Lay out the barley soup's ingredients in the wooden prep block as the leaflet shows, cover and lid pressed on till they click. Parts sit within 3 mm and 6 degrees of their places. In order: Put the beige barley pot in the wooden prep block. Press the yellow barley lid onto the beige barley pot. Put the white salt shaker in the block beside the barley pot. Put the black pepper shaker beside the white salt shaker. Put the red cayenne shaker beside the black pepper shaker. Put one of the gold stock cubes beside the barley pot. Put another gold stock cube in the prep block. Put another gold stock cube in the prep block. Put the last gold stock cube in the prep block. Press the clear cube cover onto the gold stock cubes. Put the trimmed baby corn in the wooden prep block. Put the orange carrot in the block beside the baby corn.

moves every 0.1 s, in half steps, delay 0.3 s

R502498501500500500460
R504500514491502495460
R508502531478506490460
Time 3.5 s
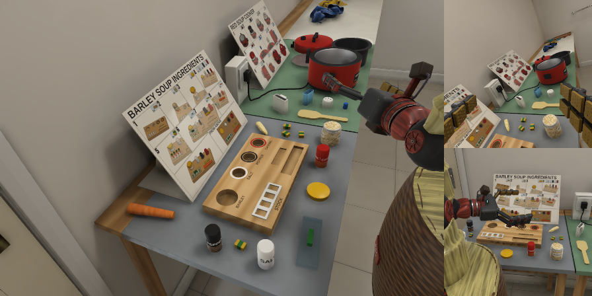C538 R569578402492513599593536503132e610471325

R512512551463512485500
R515528565447514481500
R515542573439512481500
R514554577436510484500e471466529
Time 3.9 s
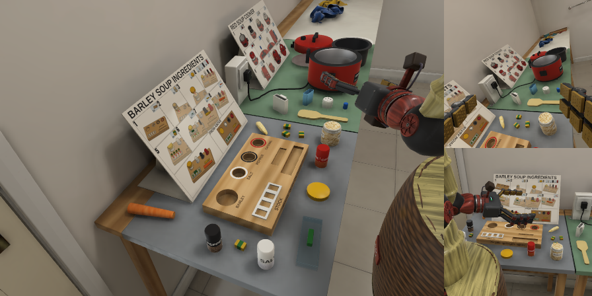C538 R570579406495523597595531497132e611468325

R515566577439508487460e455486556
R515580579449506490460
R514594575457504492464e432520614
R513606564464502496500e441536618
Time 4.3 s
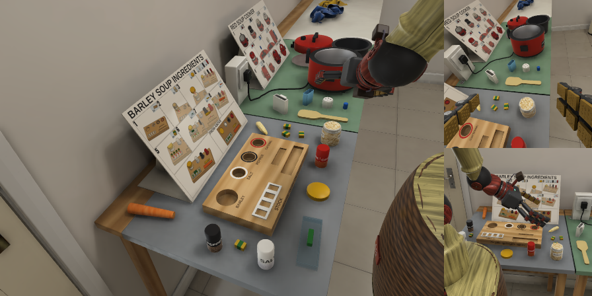C538 R573588422508560579597514480121e609459327

R510604546468500501500
R508586523474500503500
R505564505480500503500
R502532499489500501500
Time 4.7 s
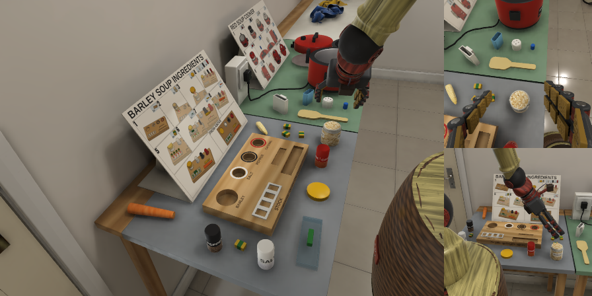C538 R575609437513581558597502475085e597463349

R501508496
hold
hold
R501498498
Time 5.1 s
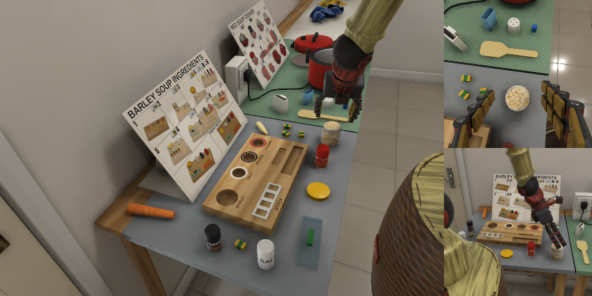C538 R576620439512587547597500475081e591468364

hold
R500510500
R501528502
R503548503
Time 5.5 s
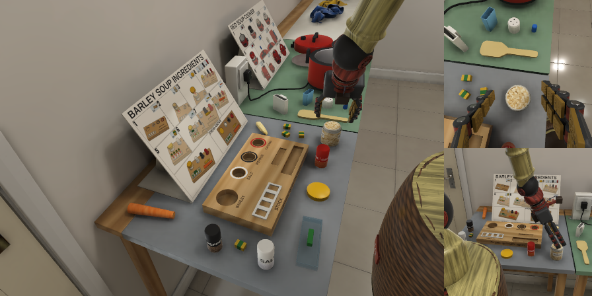C538 R576620439512587547597500475081e591468364

R501558502500500500486
R500552500
R501540498502498501464
R501520496
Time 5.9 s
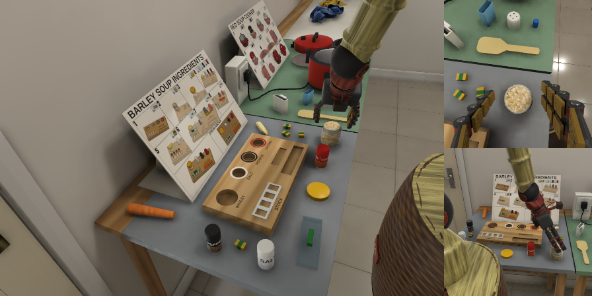C538 R576628440512587547597500475081e590473367

R504506495
R501496498499500502500
hold
hold
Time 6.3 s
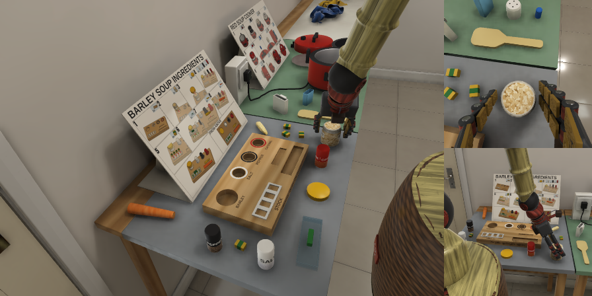C538 R576636440512587548597500476069e589481369

hold
hold
hold
R503484497
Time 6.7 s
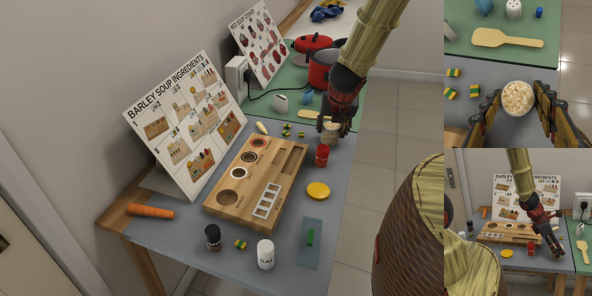C538 R576636440512587547597500476055e589481370

R503464497
R499434498
R495410496
R471414479501492498500
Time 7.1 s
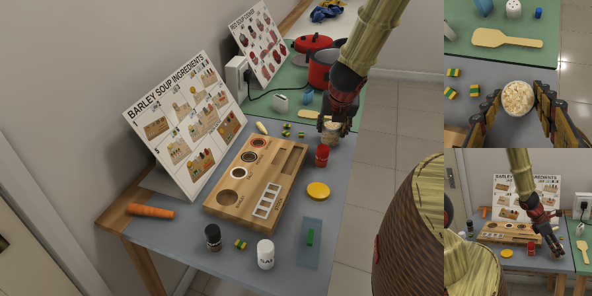C538 R576634440512587547597500476054e589480369

R435438452501484498500
R407466432501478498500
R397480425500476500500
R397490423498472501500
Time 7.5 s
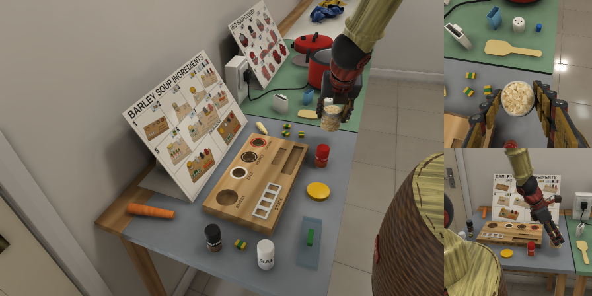C538 R572619437510587548598500479054e591467363

R397496423498470501500
R397500425499468502500
R397502425499466502500
R395502422497466503500
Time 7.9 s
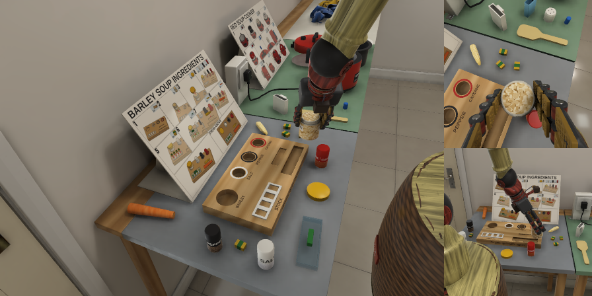C538 R551615422502587549600499497054e585463354

R395504422498466501500
R395508424499468502500
R397510425499468502500
R397510425498470501500
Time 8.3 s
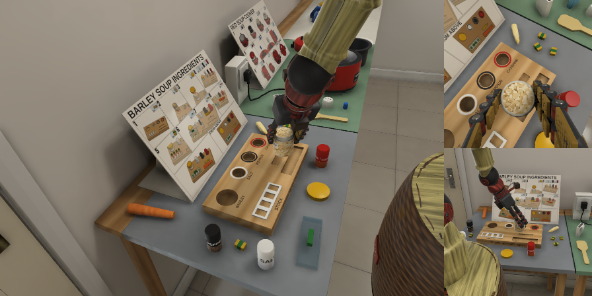C538 R529616407491587548598500519054e578464348

R399512425498472501500
R403514431498474501500
R416518439499478502500
R440520456499486504500
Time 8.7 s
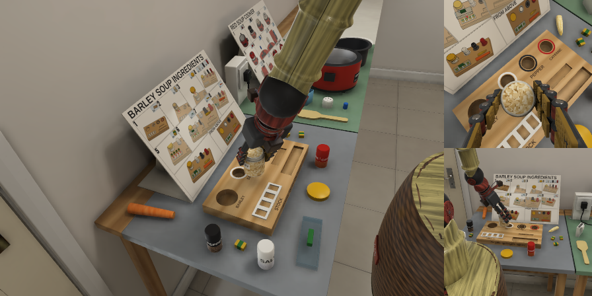C538 R508619392482587546592499539054e569467343

R470526475499492504500
R492522491498496501500
hold
hold
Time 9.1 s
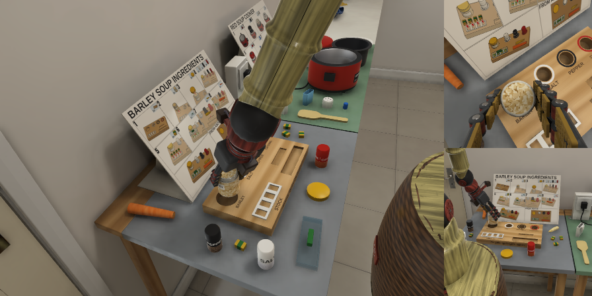C538 R492623381476587543587500550054e559471338

R502498501
hold
R500498500
R498498499
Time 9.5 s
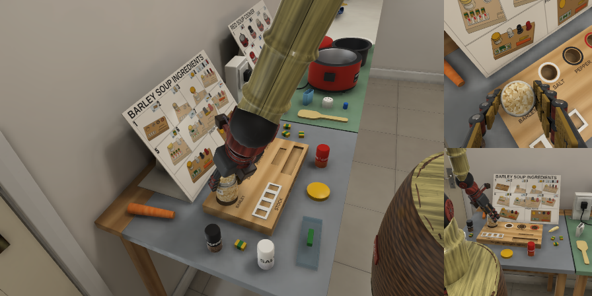C538 R492626380475587542586500551054e558474339

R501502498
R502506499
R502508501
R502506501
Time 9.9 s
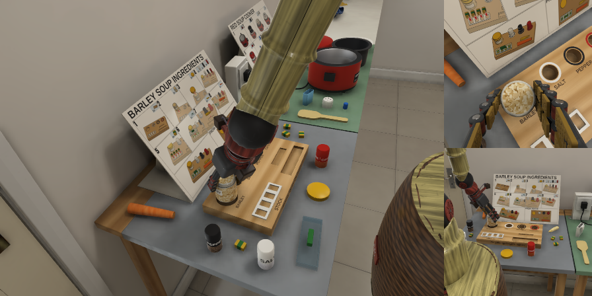C538 R491626380475587542586500551054e557474339

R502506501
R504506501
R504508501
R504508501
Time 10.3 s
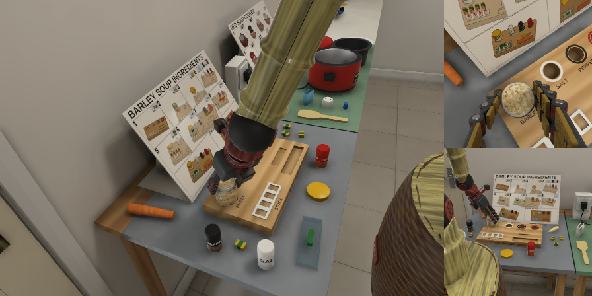C538 R491628380475587542586500551054e556475339

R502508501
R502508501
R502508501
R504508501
